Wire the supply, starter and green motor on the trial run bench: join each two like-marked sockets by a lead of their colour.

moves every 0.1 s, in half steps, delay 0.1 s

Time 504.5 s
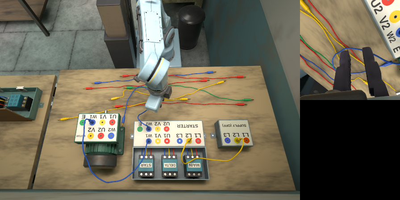C566 R505660321512599495466500406017e495603405

R457508517506470520500
R457508517506470520500
R457508515503470521500
R456506512500470522500
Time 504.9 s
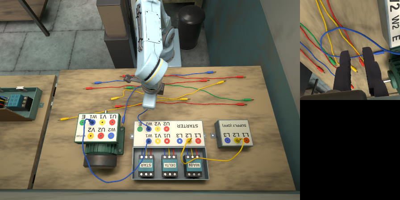C566 R496662325497600501488500401017e495603406

R456508509500470522500
R454508508498470521500
R455508504498472521500
R454508501497472519500
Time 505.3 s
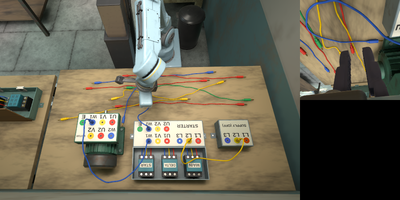C566 R486664327481598498511500401017e496601409

R456510497497470519500e495496516
R456508495494470520500
R455512492494470520500
R458514491492470519500
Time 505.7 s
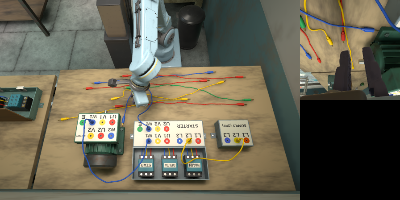C566 R476666326468594489533500405017e495600412

R460518488490470519500
R464522486488470518500
R469524485489470517500
R472526484489470517500
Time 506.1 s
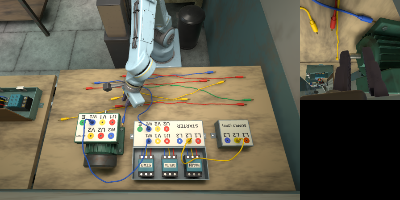C566 R467670324459588474553500415017e495600414

R478528486486472517500
R484528487485470516500
R492526487486470515500
R493524488484470513500
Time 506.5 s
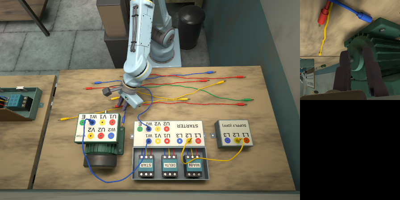C566 R462676321456579456571500430017e495600416

R498522489485472512500
R498518492487476508500
R500516493491482506500
R499510497493490503500
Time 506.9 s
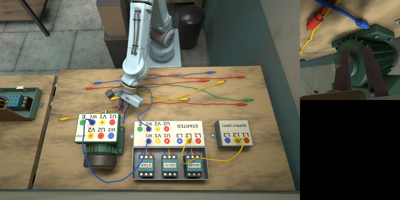C566 R461681318461569440584500446017e495600415

R501506498497494501500
hold
hold
hold
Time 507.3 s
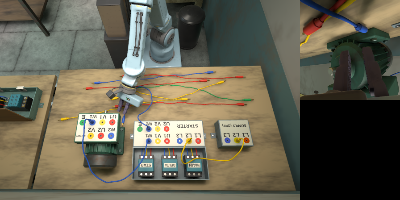C566 R461682318463567436587500450017e495600415

R500508493499504502510
R499516483499510502500
R498526474500514500500
R498528474500514500500
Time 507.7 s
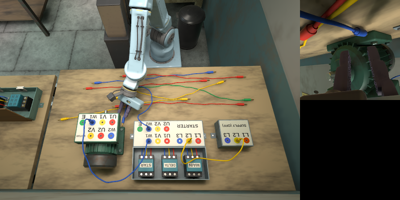C566 R461685315460567437584500446027e494601412

R498528482500510500500
R500524493
R499518497500502500500
R500512500
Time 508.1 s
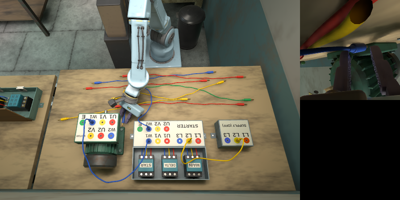C566 R460691312456567440581500441027e491604405

R500506500
hold
hold
hold
R500500500500500500473
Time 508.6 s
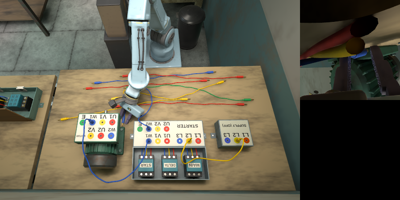C566 R460692312456567440581500441027e490604404

hold
hold
hold
R500500500
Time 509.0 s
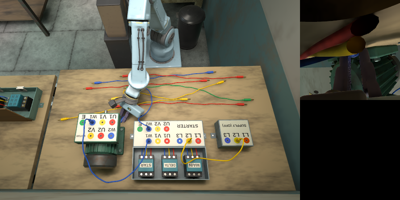C566 R460692312456567440581500441011e490604404

hold
hold
hold
R501496503501502498500
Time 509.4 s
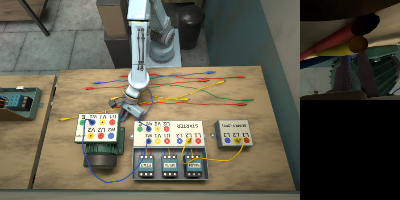C566 R460692312456567440581500441010e490604404

R502490508504506498500
R503482514507512493500e505494515
R503476517511516491500e502494518
R504472519513522487500
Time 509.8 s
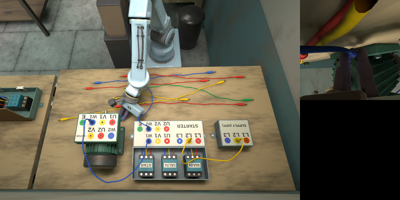C566 R461690314455570444578500437010e491603406

R509468523517526485500
R511464524518526480500
R512462522516526479500
R510462521516528479500
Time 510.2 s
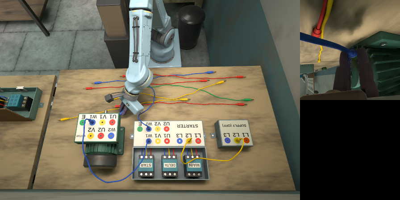C566 R462682319455580461565500424010e492602410

R510458518516528479500
R511456517513526480500
R512458515512526479500
R512456515511528476500
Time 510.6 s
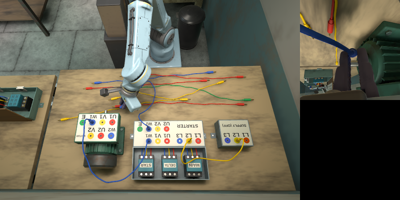C566 R465673323462590479549500413010e493601410

R510456514511528476500
R509456511508528477500
R512456508507528476500
R512456508507528476500
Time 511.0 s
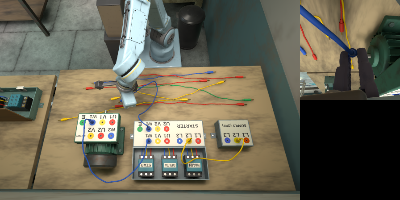C566 R468663326477597492529500404010e492602409

R510456507505526477500
R511456505504526476500e483506493
R512454503502528475500
R511454502500528474500
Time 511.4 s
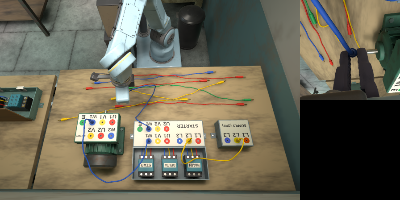C566 R470653327494600499509500400010e489603408

R512454500499526476500
R509456497498526474500
R511456495498526474500
R510456492495528475500
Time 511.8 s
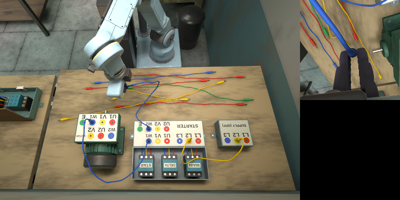C566 R473643327513599498489499401010e486604406

R510456488494528477500
R510456485492526476500
R509458482492526476500
R506458480491526477500
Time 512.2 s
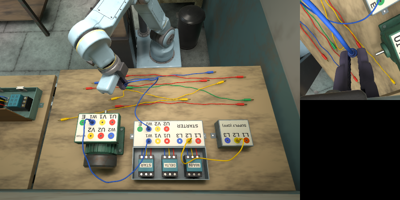C566 R475633325530595489468499405010e484605405

R507460476489526476500
R506462473487526477500
R504464469485528478500
R503466466486528481500
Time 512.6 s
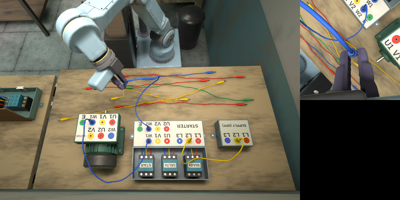C566 R477624319543587475450500414010e483606404

R501466462486528481500
R503468456488530485500
R501472451489532491500
R500476445492534495500
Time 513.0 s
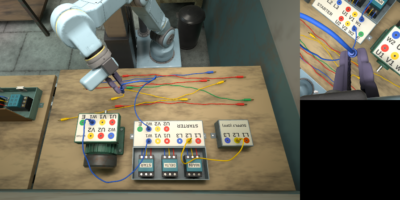C566 R477617311546578457432500427010e482606403

R496480440497536498500
R494488436498536499500
R493498433498536499500
R491506437499536502500
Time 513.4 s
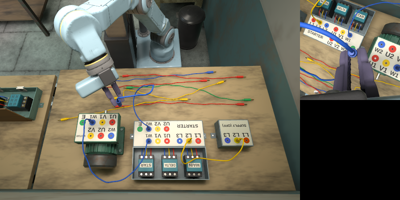C566 R476613298535575444415500447010e484609396

R492512435499538502500
R490518438498538499500
R486528441498534499500
R480540446500528500500
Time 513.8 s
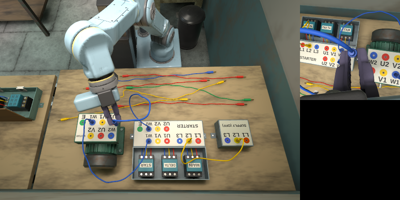C566 R475615284518575436404500473010e487614386

R477550459500522500500
R470562483500514500500e490492515
R465568510500508500500e484476542
R467566531
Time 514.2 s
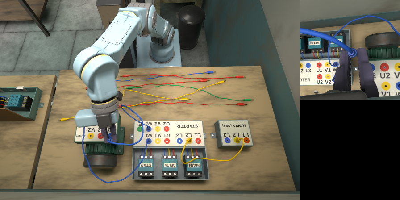C566 R470626275507575434401500490010e487616383

R475564541
R482554538
R487544527
R495534516
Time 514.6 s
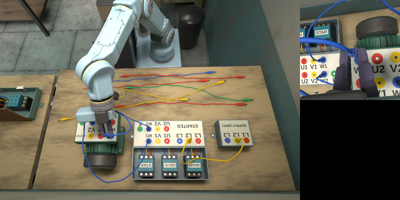C566 R463640283506574434400500491010e485610394

R498522511
R498514506
R498508503
hold
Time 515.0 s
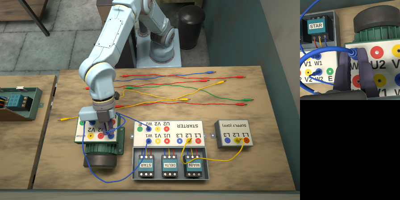C566 R463645285506575434400500491010e485608397

hold
hold
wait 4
R500502500
R500504500
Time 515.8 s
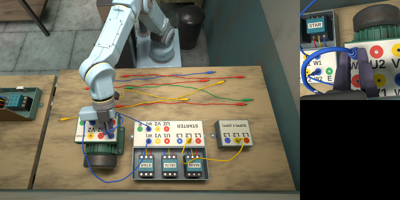C566 R463646285506575434400500491010e485608397

R499506502
R499508502
R500510500
R500512500
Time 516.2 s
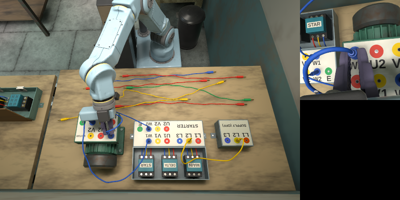C566 R462647286506575434400500491010e485608397

R500510500
R500508500
hold
hold
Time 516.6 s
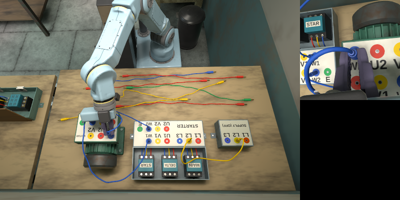C566 R462649286506574433400500491010e485608397

R500510500
R500516500
R500524500
R500526500
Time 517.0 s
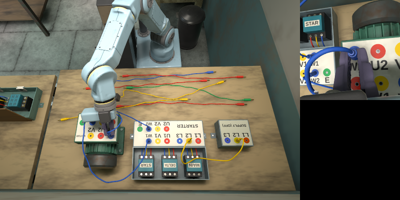C566 R463650286506574433400500491010e485608397

R498528499
R498530499
R498524499
hold
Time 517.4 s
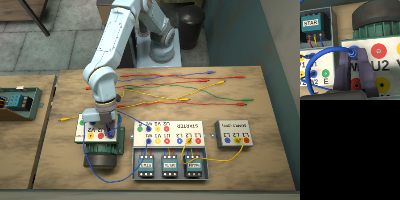C566 R463651286506573432400499491010e485608398

hold
R498516499506500499500
R498510499
R498504499
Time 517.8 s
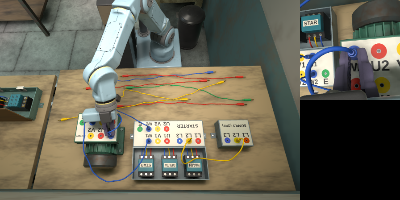C566 R463651286506573432400499491010e485608398

R500498500
hold
hold
hold
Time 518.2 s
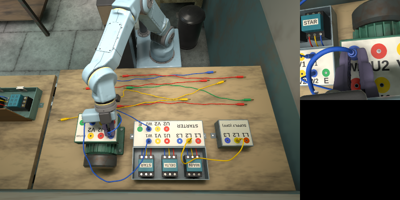C566 R462651286506575434400500491010e485608397

hold
R500498500500500500510
R500498500500500500507
hold
hold
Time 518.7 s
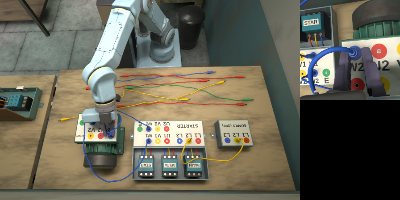C566 R463651286506575434400500491017e485608397

hold
R500498500
R501496503
R500488507
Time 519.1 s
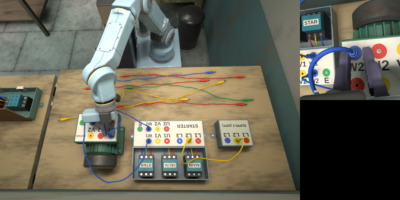C566 R463651286506575434400500491017e485608397

R502480516
R501470524502498501500
R499462535504496501500
R497462544509490501500
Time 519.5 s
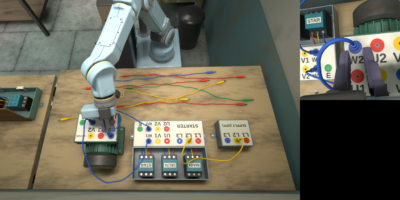C566 R463647289506575434400500490017e486607400

R497468548513484502500
R496480546519480503500
R495488544523476505500
R494496542523474505500
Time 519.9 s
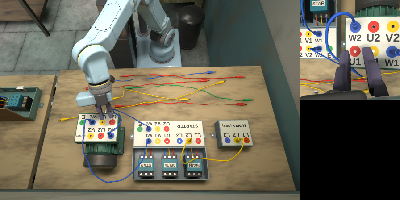C566 R462640299512581443402499480017e486605404

R494502542524474507500
R496510543523474508500
R495514540522472510500
R494516539522472510500
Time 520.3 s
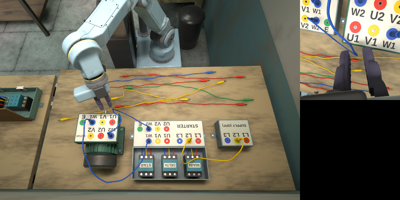C566 R461640308516590460408499461017e484606403

R495520537523474513500
R496522538522474514500
R496522536520474513500
R494524534519474515500
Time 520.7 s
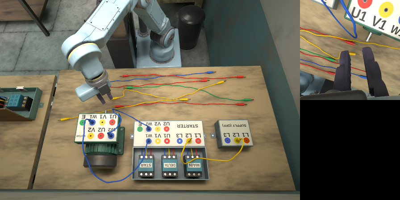C566 R460644317514597479418499442017e484606402

R494526534520472518500e499498504
R495528533520472518500
R492528531518474517500
R496528528517474518500
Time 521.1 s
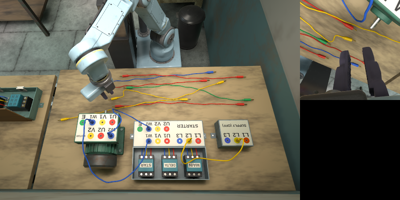C566 R458650324505600495432499427017e485606403

R497530527514474519500
R495532526513474520500
R495532526512474522500
R496534524512472522500
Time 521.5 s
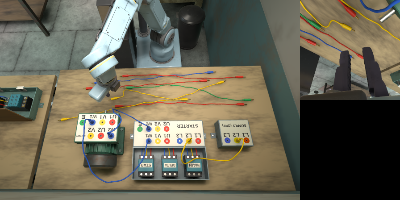C566 R457656330490599506448500415017e488604405

R497532522512474522500
R496534521509474523500
R495534518507474522500
R498534518506474523500
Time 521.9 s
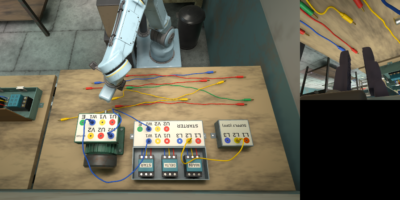C566 R456664335472595510466500406017e492602408

R497536515506474523500
R497534515503472524500
R497532512503474524500
R498530511502474526500
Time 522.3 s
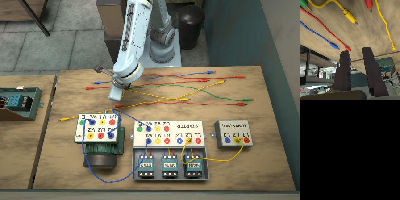C566 R455672339453588506487499401017e496601412

R497526508501474524500
R499522509499474523500
R498522506499474523500
R499520504497476522500
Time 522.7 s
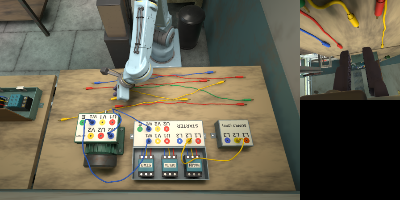C566 R455678341437578496507500400017e499599414

R499518504497478519500
R501514503498484513500
R502510501497490508500
R500506500498494503500
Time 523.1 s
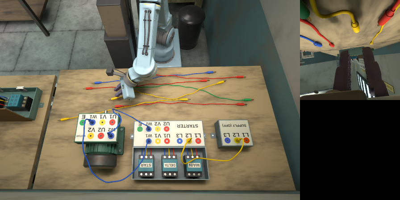C566 R455682342429568484523500403017e501599416

R499502502
hold
hold
R493508496500500500503
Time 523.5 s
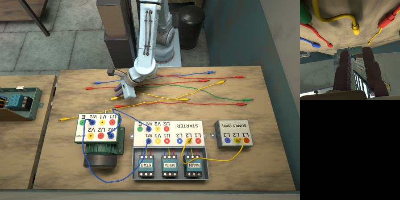C566 R455683342428567481525500403017e501599416

R488518492
R483528489502502501500
R482532488e475512469
R485530490
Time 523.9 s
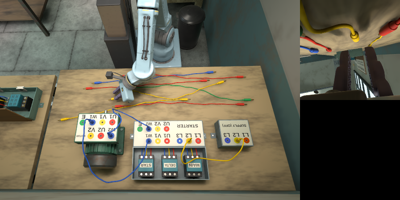C566 R452687340428567482524500403020e499600412

R493524496
R501516498
R500512500
hold
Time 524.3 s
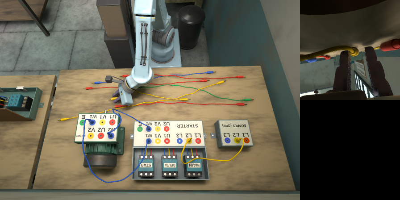C566 R450692339428567482524500403020e496602408

hold
R500502500500500500490
R498502499500500500490
R498502499500500500490
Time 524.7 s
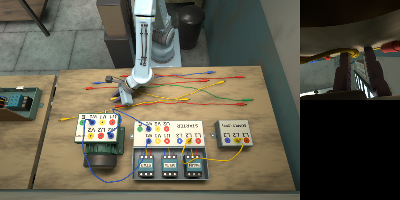C566 R450692339427566482524500403015e495602407

R500502500500500500489
hold
hold
hold
